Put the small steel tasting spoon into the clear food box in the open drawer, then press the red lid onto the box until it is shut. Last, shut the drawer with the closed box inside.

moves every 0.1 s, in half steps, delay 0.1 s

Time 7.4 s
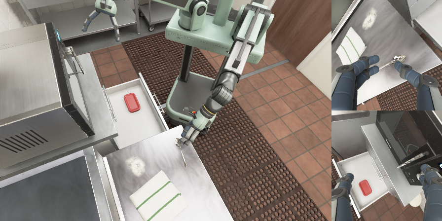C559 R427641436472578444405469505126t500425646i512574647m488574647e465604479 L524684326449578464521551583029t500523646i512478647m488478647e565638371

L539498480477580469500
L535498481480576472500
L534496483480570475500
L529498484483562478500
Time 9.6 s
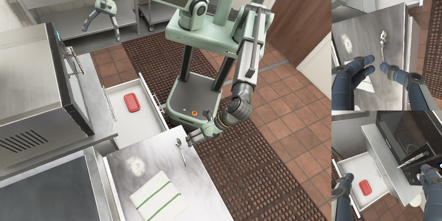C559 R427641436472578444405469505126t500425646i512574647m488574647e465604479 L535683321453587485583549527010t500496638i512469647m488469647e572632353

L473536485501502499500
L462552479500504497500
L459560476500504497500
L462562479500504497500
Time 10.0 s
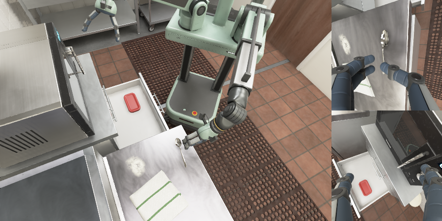C559 R427641436472578444405469505126t500425646i512574647m488574647e465604479 L531688319454587486584548526010t500496639i512469647m488469647e569636351

L469560483
L479556488500502500500
L489548492
L493540496
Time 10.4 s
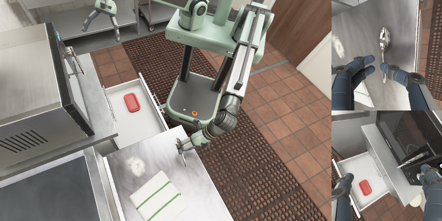C559 R427641436472578444405469505126t500425646i512574647m488574647e465604479 L527697317454588487584548524011t500496639i512469647m488469647e564643348

L497530497
L499520499
hold
hold
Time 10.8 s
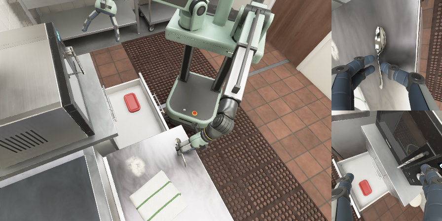C559 R427641436472578444405469505126t500425646i512574647m488574647e465604479 L526702317454588486584548524011t500496639i512469647m488469647e564648348

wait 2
L499504499
L499508499
L499514499
L499516499
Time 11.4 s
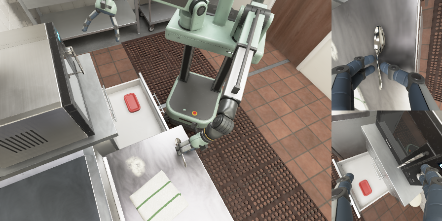C559 R427641436472578444405469505126t500425646i512574647m488574647e465604479 L526702317454588486584548524010t500496638i512469647m488469647e564648348

L499502499t500502501
Lt500504502
hold
Lt500504502
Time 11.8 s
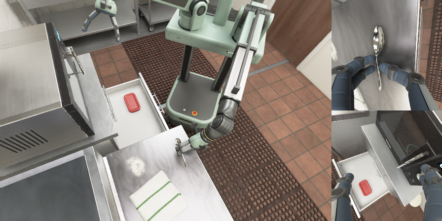C559 R427641436472578444405469505126t500425646i512574647m488574647e465604479 L526703317454588486584548524009t500495637i512469647m488469647e564649348

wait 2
Li500502500m500502500
Lt500501502i500502501m500502501
Lt500500501
Li500502501m500502501
hold
Lt500502502
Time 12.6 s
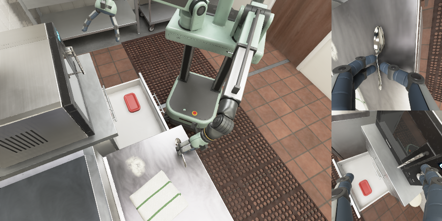C559 R427641436472578444405469505126t500425646i512574647m488574647e465604479 L526703317454588486584548524007t500496638i512471648m488472648e564648348

Lt500503502i500502501m500502501
Lt500504502
Li500502500m500502500
Li500503500m500503500
Li500503500m500503500
Li500503500m500503500
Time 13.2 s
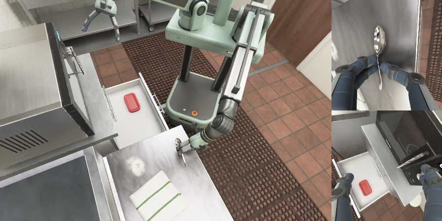C559 R427641436472578444405469505126t500425646i512574647m488574647e465604479 L526702317454588486584548524005t500496639i512474648m488474648e564648348

Li500503500m500503500
Li500503500m500503500
Li500503500m500503500
Li500503500m500504499
